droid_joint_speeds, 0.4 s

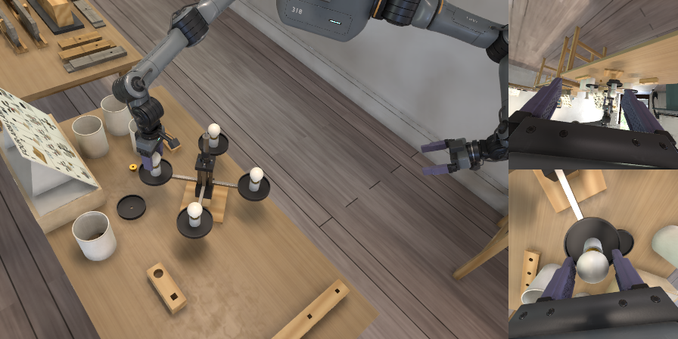R joints 67 21 -44 24 -81 -43 168, 633 -336 217, 0 -2 -100, 100 4 0, 59. L joints 105 93 -128 83 -72 53 -6, 312 499 310, 7 -78 -62, 100 9 0, 94. Torso joints 522. Base. Camera 1275 128 1145, -62 -13 -77, -34 93 12

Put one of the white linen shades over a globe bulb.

[0.05, 0.12, -0.05, 0.19, -0.06, 0.10, 0.06, 0.38, 0.00, 0.00, 0.00, 0.00, 0.00, 0.00, 0.00, 0.00, 0.000, 0.000, 0.000, 0.000]
